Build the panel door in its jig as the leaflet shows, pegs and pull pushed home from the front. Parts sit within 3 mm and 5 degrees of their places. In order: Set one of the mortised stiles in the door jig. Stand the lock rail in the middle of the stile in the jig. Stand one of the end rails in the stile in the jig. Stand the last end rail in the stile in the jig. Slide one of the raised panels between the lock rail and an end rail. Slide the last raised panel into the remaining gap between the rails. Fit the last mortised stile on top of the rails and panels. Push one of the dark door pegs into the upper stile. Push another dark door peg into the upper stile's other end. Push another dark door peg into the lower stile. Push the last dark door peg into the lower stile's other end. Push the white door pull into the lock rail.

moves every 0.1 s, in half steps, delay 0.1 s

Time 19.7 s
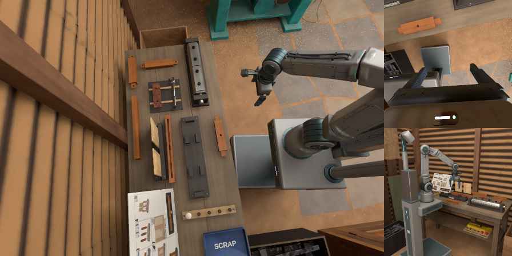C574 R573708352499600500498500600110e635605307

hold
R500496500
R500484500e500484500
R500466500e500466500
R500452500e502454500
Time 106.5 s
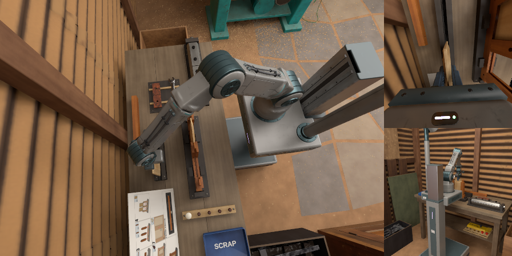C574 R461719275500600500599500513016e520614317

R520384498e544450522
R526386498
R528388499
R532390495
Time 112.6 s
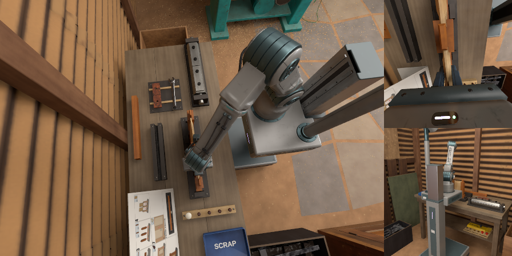C574 R507719270500600500599500513038e545595316

hold
R500498502
hold
hold
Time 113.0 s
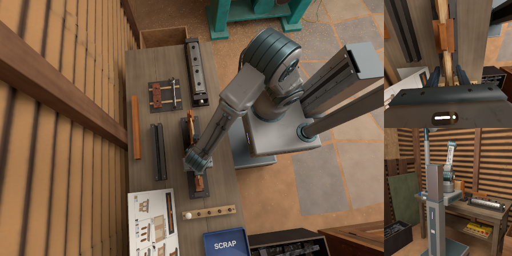C574 R507719270500600500599500513040e545595316

hold
R500470500
R498438500
R494414503494500499500
R484414506488500497500
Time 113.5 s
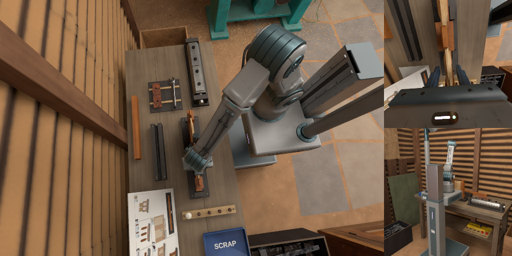C574 R507713270500600500599500513040e548593318

R454436519480502498500e509486553
R425468531474502497510
R410506543474502497500
R408530545478500498500
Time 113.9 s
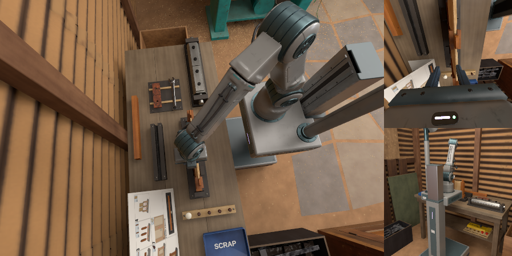C574 R499700273501599487599500512049e551589328

R416548544482500500500
R420556544486500499500
R422562546488500499500
R424566543488500501500
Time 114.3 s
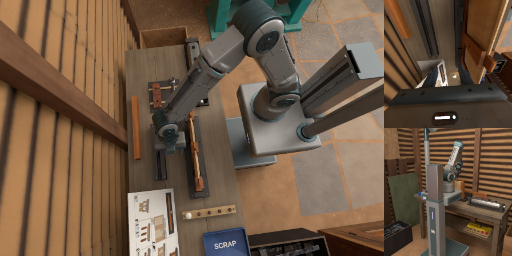C574 R481708283502597474599501512050e537597336

R428568543488500501500
R430568545490500499500
R430568545492500499500e434572547
R430570545492500499500e438578546
